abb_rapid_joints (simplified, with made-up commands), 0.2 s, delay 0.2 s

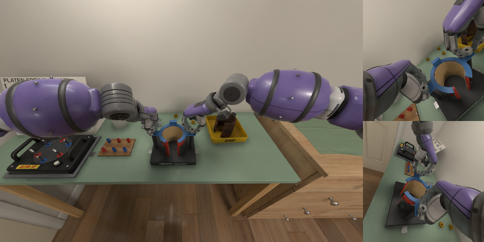R joints 116 43 -93 104 89 -49 -2, 514 -46 953, 0 0 -100, 46 89 0, 15, tips 15 32 123, 25 63 125, 5 62 125, -10 40 61. L joints 117 49 -95 120 52 -71 70, 513 116 952, 0 1 -100, -99 15 1, 17, tips 16 -31 124, 24 -62 125, 6 -63 124, -10 -41 59. Torso joints 416. Base. Head 0 42. Camera 175 0 1303, 74 0 -67, 0 -100 0
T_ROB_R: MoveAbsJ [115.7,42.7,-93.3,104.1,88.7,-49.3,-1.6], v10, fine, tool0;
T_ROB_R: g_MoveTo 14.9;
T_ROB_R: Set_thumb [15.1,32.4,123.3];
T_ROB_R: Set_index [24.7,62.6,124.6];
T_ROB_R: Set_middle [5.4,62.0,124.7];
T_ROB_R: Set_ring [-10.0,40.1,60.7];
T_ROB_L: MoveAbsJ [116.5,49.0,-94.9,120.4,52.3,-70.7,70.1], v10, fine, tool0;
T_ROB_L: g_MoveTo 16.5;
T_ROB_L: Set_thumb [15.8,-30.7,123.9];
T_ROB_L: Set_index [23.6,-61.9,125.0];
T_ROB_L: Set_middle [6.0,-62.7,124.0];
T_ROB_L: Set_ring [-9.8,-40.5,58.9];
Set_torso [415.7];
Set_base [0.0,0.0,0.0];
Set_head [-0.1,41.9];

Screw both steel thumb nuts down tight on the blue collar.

T_ROB_R: MoveAbsJ [116.6,40.3,-95.0,115.9,55.4,-64.1,60.9], v300, fine, tool0;
T_ROB_R: g_MoveTo 1.0;
T_ROB_R: Set_thumb [16.8,44.9,119.3];
T_ROB_R: Set_index [22.6,55.5,122.5];
T_ROB_R: Set_middle [5.4,54.0,121.7];
T_ROB_R: Set_ring [-10.0,41.3,57.1];
T_ROB_L: MoveAbsJ [117.6,54.1,-96.0,111.0,80.7,-48.5,12.0], v200, fine, tool0;
T_ROB_L: g_MoveTo 1.5;
T_ROB_L: Set_thumb [15.9,-50.7,116.9];
T_ROB_L: Set_index [21.5,-50.6,121.0];
T_ROB_L: Set_middle [6.0,-54.7,121.0];
T_ROB_L: Set_ring [-9.8,-41.5,56.9];
Set_base [0.1,0.0,0.0];
